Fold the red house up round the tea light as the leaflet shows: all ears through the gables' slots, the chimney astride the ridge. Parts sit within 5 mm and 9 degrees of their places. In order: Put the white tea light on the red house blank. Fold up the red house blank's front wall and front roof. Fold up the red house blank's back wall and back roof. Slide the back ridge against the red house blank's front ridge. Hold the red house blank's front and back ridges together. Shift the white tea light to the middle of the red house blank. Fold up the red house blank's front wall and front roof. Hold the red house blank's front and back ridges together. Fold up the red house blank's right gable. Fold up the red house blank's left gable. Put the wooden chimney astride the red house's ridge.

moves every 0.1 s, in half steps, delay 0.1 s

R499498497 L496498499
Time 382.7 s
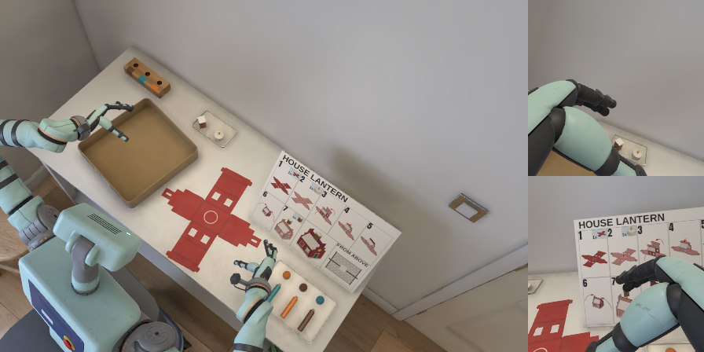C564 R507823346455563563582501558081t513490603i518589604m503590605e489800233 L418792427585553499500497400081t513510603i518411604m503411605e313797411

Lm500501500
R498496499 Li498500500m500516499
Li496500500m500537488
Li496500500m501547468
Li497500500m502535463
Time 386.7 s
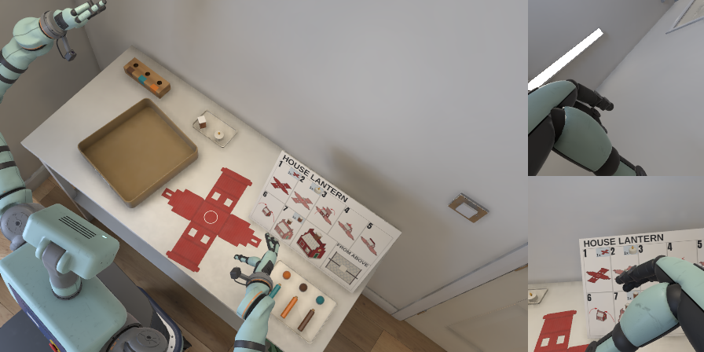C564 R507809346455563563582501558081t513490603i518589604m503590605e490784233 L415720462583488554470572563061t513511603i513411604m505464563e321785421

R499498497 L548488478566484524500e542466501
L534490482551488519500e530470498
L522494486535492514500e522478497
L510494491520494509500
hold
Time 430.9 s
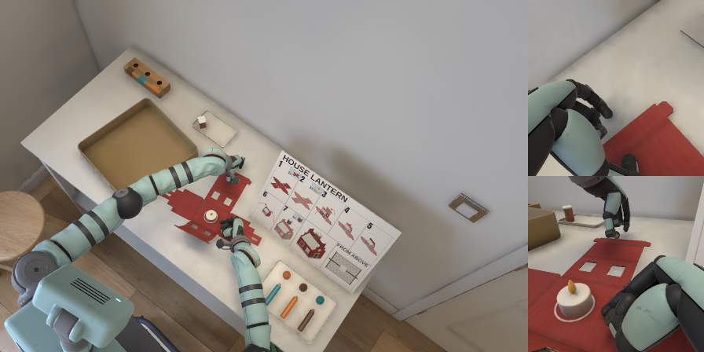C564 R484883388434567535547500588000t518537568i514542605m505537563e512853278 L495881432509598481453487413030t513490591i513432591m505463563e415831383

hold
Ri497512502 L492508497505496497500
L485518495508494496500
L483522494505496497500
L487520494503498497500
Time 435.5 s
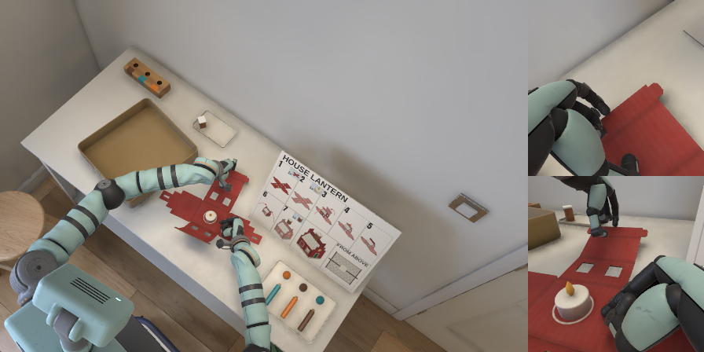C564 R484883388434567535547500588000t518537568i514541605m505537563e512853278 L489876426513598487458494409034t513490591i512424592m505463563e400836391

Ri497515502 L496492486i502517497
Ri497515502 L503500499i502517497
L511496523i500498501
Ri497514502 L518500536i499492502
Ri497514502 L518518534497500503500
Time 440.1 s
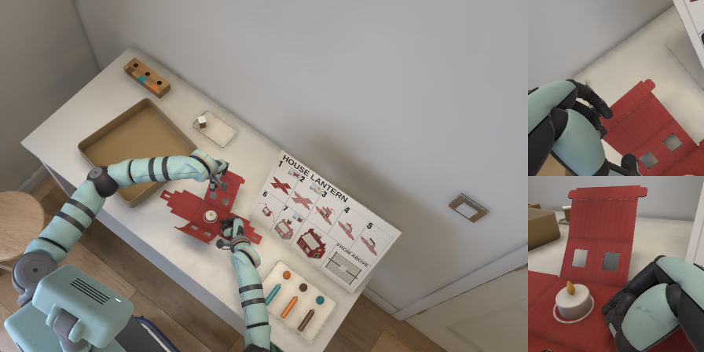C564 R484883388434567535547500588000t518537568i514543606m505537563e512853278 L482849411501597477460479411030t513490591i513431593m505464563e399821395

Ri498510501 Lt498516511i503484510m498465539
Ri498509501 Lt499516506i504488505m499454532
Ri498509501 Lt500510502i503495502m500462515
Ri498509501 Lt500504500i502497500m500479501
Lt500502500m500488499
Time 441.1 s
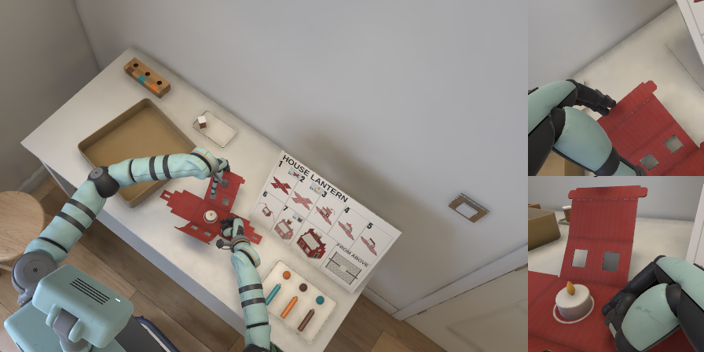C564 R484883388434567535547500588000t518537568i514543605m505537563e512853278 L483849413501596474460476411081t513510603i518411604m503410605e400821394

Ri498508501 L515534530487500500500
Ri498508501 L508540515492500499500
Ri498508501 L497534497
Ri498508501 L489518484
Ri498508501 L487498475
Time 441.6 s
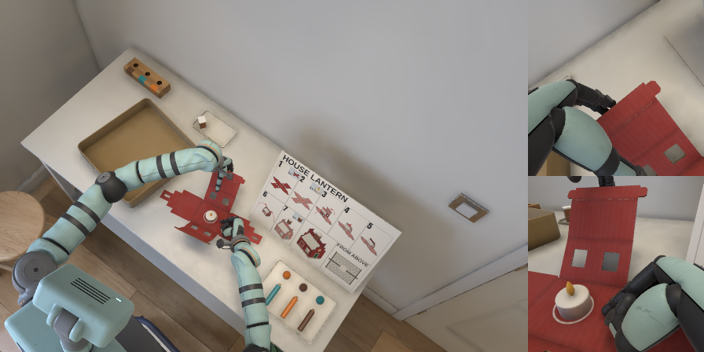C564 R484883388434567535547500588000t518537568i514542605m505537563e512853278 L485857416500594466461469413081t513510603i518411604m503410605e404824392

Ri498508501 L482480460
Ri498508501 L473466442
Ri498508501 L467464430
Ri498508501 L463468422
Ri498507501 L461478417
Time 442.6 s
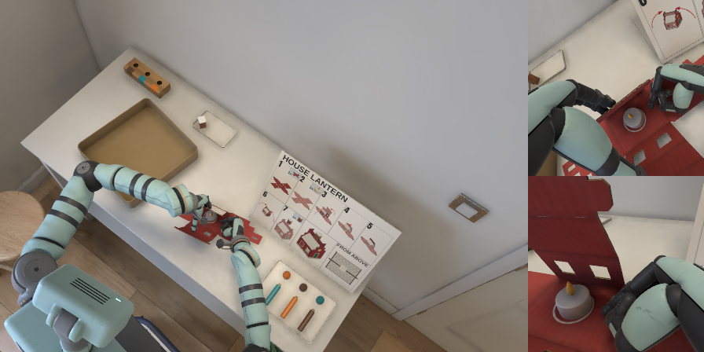C564 R484883388434567535547500588000t518537568i514542605m505537563e512853279 L468852380502595469461473412081t513510603i518410604m503410605e390821398

L488518473518500491500
Ri498507501 L494514487523500487500
Ri498507501 L497510495523500487500
Ri498507501 L497506497520500490500
Ri498507501 L499502497513500494500
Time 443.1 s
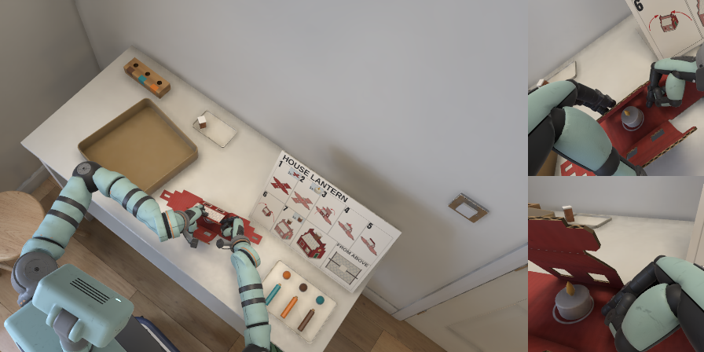C564 R484883388434567535547500588000t518537568i514542605m505537563e512853279 L466857375512599489459494409081t513510603i518410604m503410605e389822399

Ri498507501
Ri498507501
Ri498507501 Lm500501500
Ri498507501
Ri498507501
Ri498507501
Ri498507501
Ri498507501
Ri498507501 L500498500
Ri498507501 Lm500501501
Ri498507501
Ri498507501 L502498501t500497501i500504501m500505500e501512498
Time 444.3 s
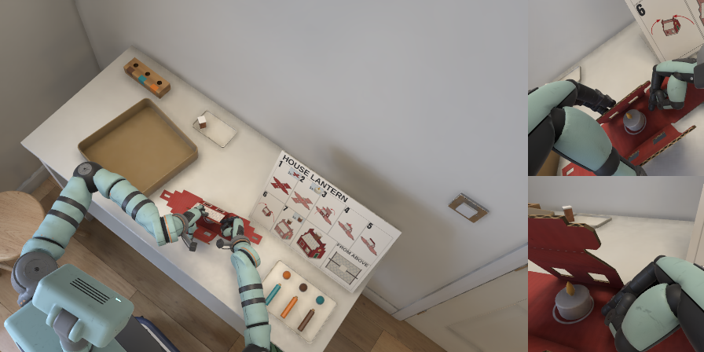C564 R484883388434567535547500588000t518537568i514542605m505537563e512853279 L466857375514599492459498409081t513510603i518410604m503410605e389823399

Ri498507501 L503498505t500491501i500509501m500510499
Ri498507501 L504496512503500499500t500489501i500512501m500511500
Ri498507501 L506496521504500495500t500488500i500512500m500512500
Ri498507501 L510496527506500496500t500502500i500512500m500512500
Ri498506501 L512494532506500496500i500511500m500512500
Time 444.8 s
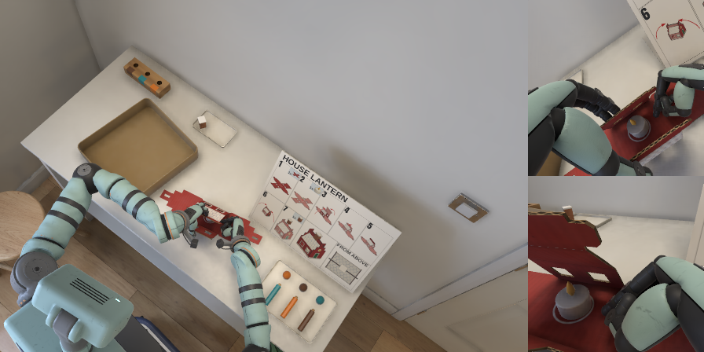C564 R484883388434567535547500588000t518537568i514542605m505537563e512853279 L468857379515599494459501409061t513498605i518425605m503424605e388825398

L512492532506500496500i500511500m500512500
L511494529t500494500i500499500m500498500
L511494525t500489501i500499500m500497500
L509494522501500498500t500489500
Ri498507501 L509494522
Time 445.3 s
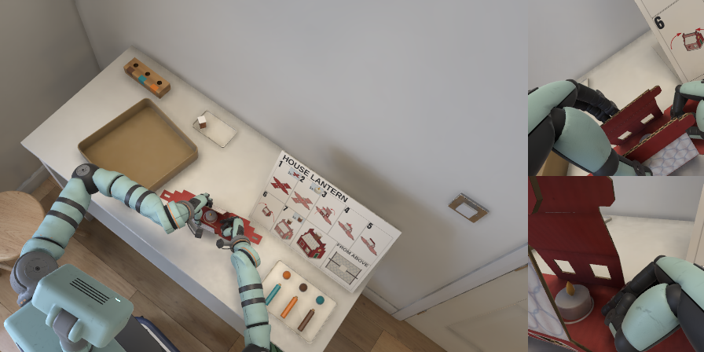C564 R484883388434567535547500588000t518537568i514542605m505537563e512853279 L471855387517598497459504409053t513497605i518432606m503430605e387826399

Ri498507501 L509494524i500502500m500501500
Ri498507501 L508494520t500497500i500503500m500503500
Ri498507501 L508494515t500496500i500504500m500504500
Ri498507501 L506496513
Ri498507501 Lt500496499i500504499m500503499
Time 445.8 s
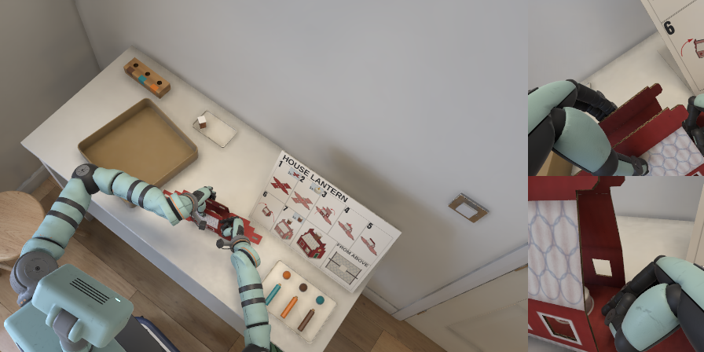C564 R484883388434567535547500588000t518537568i514542605m505537563e512853278 L474855392518598497459505409044t513491605i517435606m503433605e387826399

Ri498507501 L499498502t500496499i500504499m500503499
Ri498507501 L500496500t500496500i500504500m500504500
Ri498507501 Lt500496500i500503500
Ri498507501 Lt500496500i500503500m500503500
Ri498507501 Lt500496500m500503500
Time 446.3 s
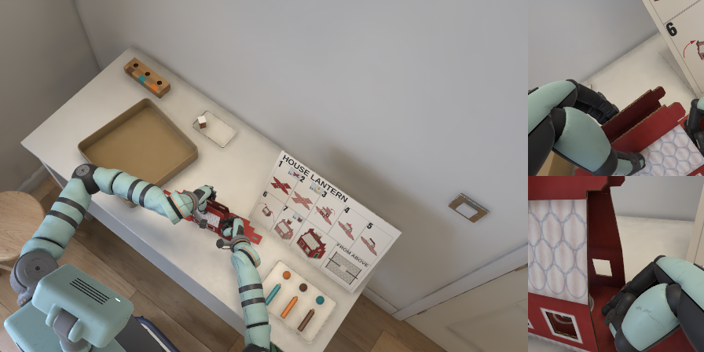C564 R484883388434567535547500588000t518537568i514542605m505537563e512853278 L474854393518598497459505409034t513486604i517440605m503438605e387826399

Ri498507501 Lt500496500
Ri498507501 Lm500501500
Ri498507501
Ri498507501 Lt500499500i500499500m500499500
Ri498507501 Lt500496499i500506499m500504500
Ri498507501 Lt501487497i500512498m500507499
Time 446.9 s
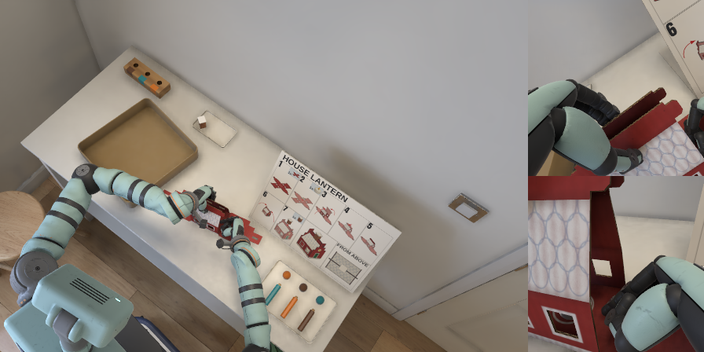C564 R484883388434567535547500588000t518537568i514542605m505537563e512853278 L474854393518598497459505409029t513482605i517441605m504440605e387826399

Ri498507501 Lt502477493i500518495m500510497
Ri498507501 Lt502476491i499517494m500510497
Ri498507501 Lt501482493i499514495m500509498
Ri498507501 Lt501488496i499514495
Ri498507501 L498496499t501489496i500515494m500506499
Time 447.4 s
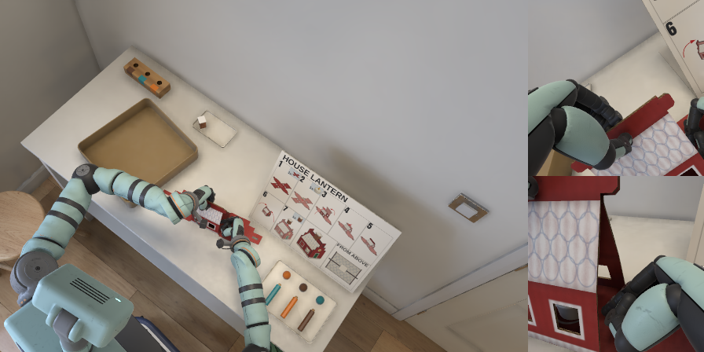C564 R484883388434567535547500588000t518537568i514542605m505537563e512853279 L474855393518598497459505409000t514465600i517453603m503452602e387827399

Ri498507501 Lt501487495i500516493m500506498
Ri498507501 Lt501486494i499517493m501507498
Ri498507501 L499498497t501484493m501507497
Ri498507501 L499502497503500499500i499518492m501508497
R499508497 L499504497505500497500
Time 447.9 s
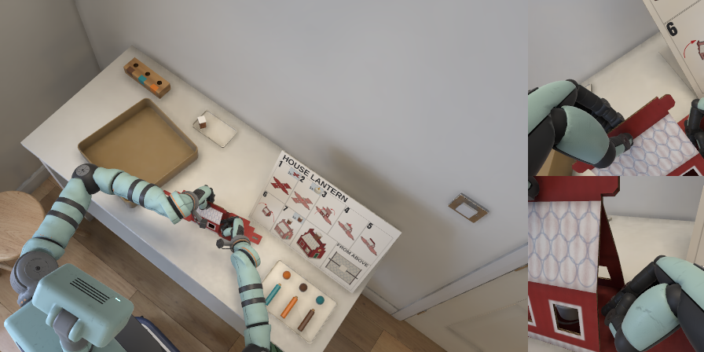C564 R484883388434567535547500588000t518537568i514542605m505537563e512853278 L474854393518598497459505409000t514466601i518455604m504454603e387826399

R499500497498496499500 L499508497508500496500
R506488496498494499500i498507501 L500510500508500496500
R523468489498494499500 L500514500508500496500
R541452480499494497500i500499500 L499514497507500498500
R553450469499496496500i501496499 L499512497
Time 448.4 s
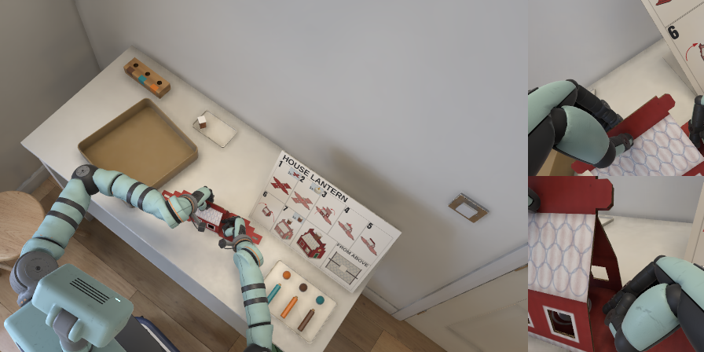C564 R486881387433567532544500590000t518537568i514545606m505537563e513851278 L474855393522598504460513409000t514466602i517456605m504455604e386828398

R554452459496498492500i501496499
R542460451491500482500
R527468446486500474500
R518474441483500469500 L500502500
R515476442484500467500 L499496497
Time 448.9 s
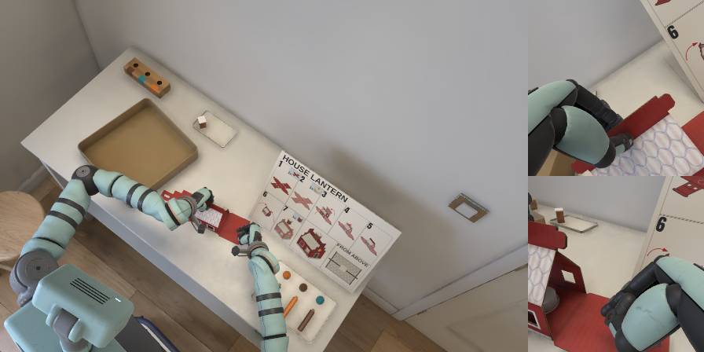C564 R499870375443577527543500590000t518537568i515541605m505537563e522840268 L474856393522597505460514410000t514466602i517456605m504455604e386828398

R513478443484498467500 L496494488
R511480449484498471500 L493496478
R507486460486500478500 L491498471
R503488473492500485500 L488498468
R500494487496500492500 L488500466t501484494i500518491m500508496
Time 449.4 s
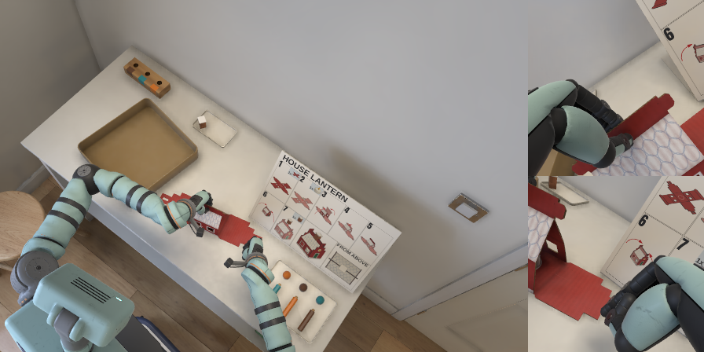C564 R504865361466593516543500590000t518537568i515541605m505537563e527829260 L473855390522597506460514410000t514466602i517455605m504455604e387827398

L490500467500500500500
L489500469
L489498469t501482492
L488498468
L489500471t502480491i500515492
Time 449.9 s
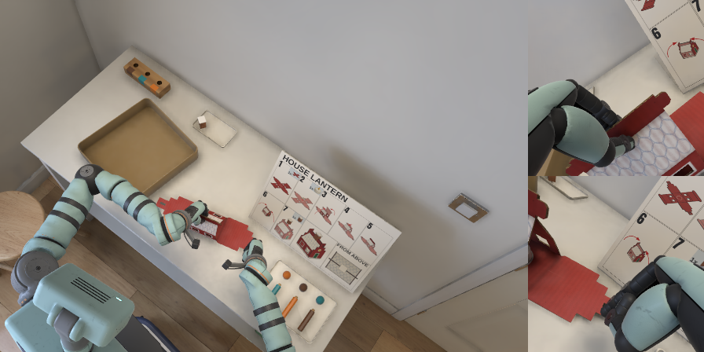C564 R504865360470594514543500590000t518537568i515541605m505537563e527827260 L470855381522597506460515410000t514468603i516457604m505457603e389826398

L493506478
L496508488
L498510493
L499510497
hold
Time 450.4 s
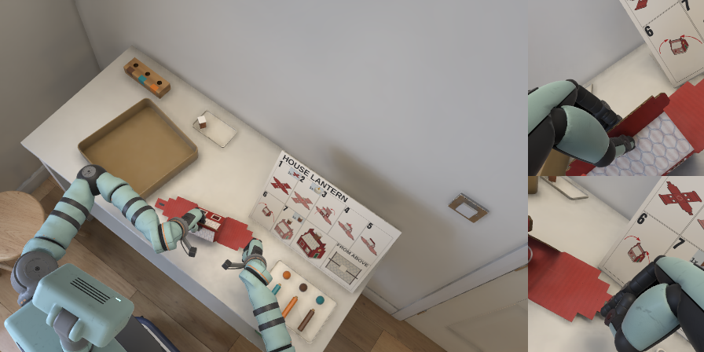C564 R504865360470594514543500590000t518537568i515541605m505537563e527827260 L469856376522597506460515410000t514468603i517457604m505457603e391826398

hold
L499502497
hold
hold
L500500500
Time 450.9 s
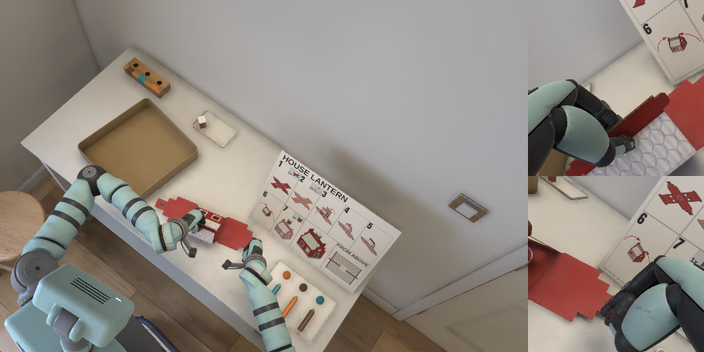C564 R504865360470594514543500590000t518537568i515541605m505537563e527827260 L469857376522597506459514410000t514468603i517457604m505457603e390827397

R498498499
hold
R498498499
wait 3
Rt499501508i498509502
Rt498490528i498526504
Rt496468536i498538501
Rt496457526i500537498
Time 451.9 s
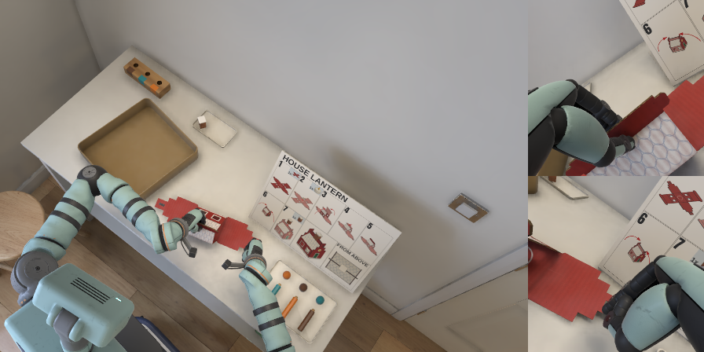C564 R504865360470594514543500590000t517537578i513549607m505537563e527828260 L469857376522597506459514410000t514468603i517457604m505457603e390827397

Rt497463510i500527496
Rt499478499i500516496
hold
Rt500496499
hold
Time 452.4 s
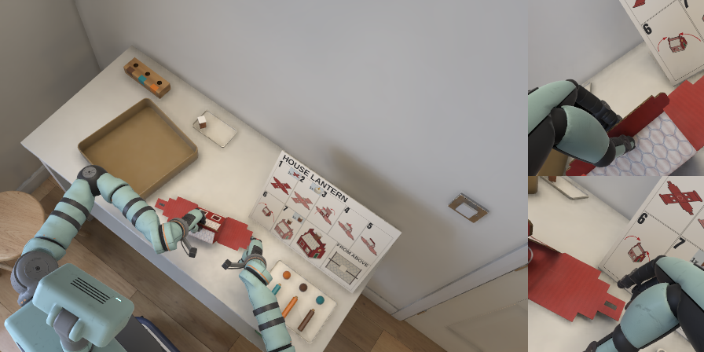C564 R504865360470594514543500590058t513491604i513587605m505537563e527828260 L469857376522597506459514410000t514468603i517457604m505457603e390827397

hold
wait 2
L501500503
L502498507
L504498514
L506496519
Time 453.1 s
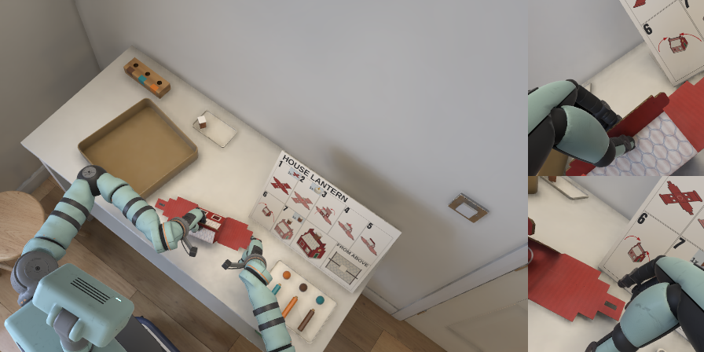C564 R504865360470594514543500590060t513490603i513588604m505537563e527828260 L469857377522597506459514410000t514468603i517457604m505457603e390827398

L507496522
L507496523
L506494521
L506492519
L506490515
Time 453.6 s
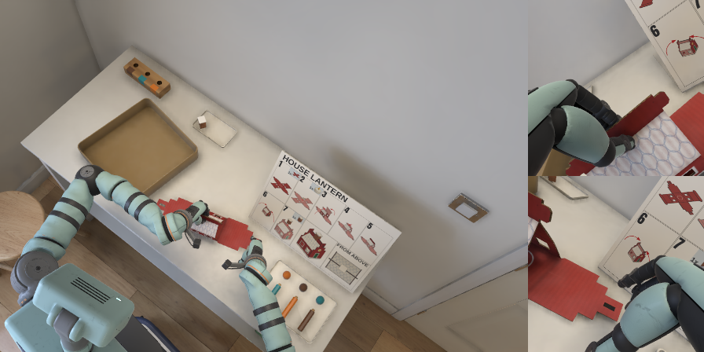C564 R504865360470594514543500590060t513490603i513588604m505537563e527828260 L471856383521598505459514410000t514468603i517457604m505457603e389827398

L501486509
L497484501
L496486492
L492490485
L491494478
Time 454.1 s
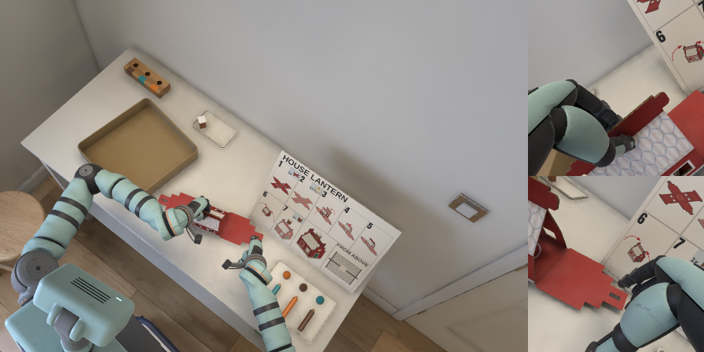C564 R504865360470594514543500590060t513490603i513588604m505537563e527828260 L472853385522597506460514410000t514468603i517457604m505457603e389826398

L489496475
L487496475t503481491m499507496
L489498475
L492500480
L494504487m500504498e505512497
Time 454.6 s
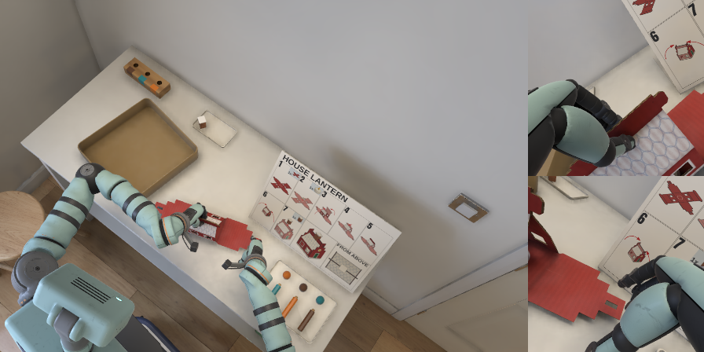C564 R504865360470594514543500590060t513490603i513588604m505537563e527828260 L470853379522597506460514410000t515468603i517457604m504458603e390824398

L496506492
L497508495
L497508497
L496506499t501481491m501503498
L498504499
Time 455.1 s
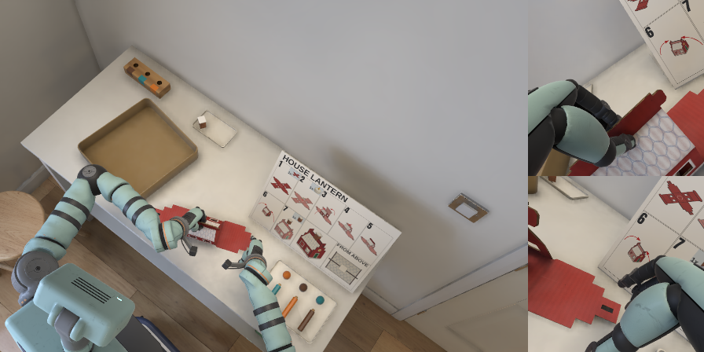C564 R504865360470594514543500590060t513490603i513588604m505537563e527828260 L469855377522597506460514410000t515468603i517457604m503458603e391826398

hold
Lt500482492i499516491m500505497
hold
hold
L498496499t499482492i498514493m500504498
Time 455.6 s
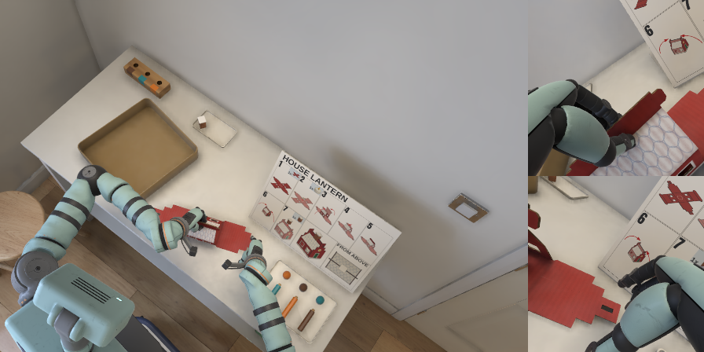C564 R504865360470594514543500590060t513490603i513588604m505537563e527828260 L469856377522597506460514410000t515467603i519456604m503457603e390827398

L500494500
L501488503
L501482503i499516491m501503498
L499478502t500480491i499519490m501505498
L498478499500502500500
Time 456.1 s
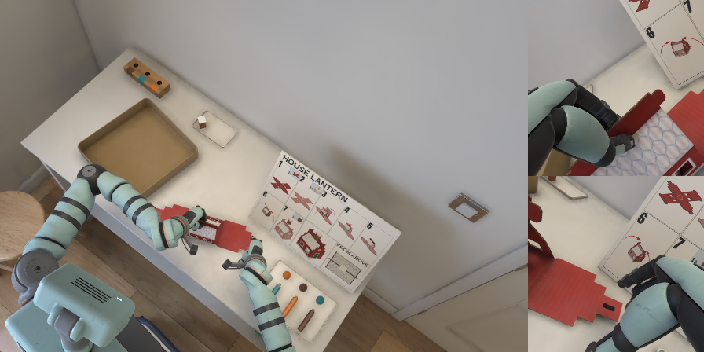C564 R504865360470594514543500590060t513490603i513588604m505537563e527828260 L470854378522597505460514410000t514467603i517456604m503457603e391825398

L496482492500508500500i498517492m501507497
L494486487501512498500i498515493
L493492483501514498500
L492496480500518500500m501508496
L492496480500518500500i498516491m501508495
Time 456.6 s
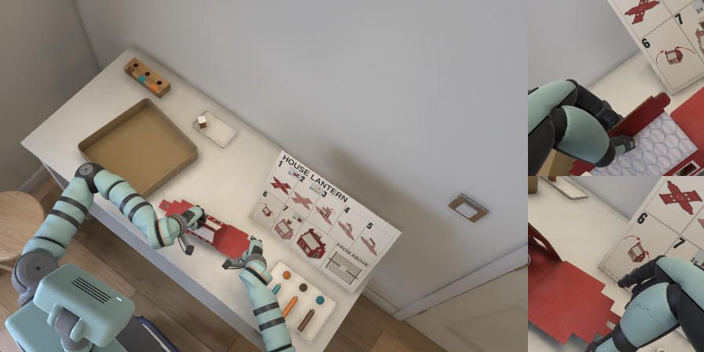C564 R504865360470594514543500590060t513490603i513588604m505537563e527828260 L469851376523597504452515413000t514468603i518457605m503457604e389824398

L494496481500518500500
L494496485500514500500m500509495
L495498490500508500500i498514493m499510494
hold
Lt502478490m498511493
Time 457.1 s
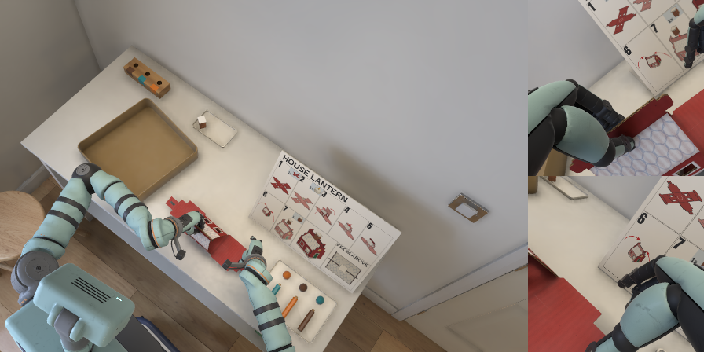C564 R504865360470594514543500590060t513490603i513588604m505537563e527828260 L468851372523597501441515421000t513469603i518458604m506457604e387826399

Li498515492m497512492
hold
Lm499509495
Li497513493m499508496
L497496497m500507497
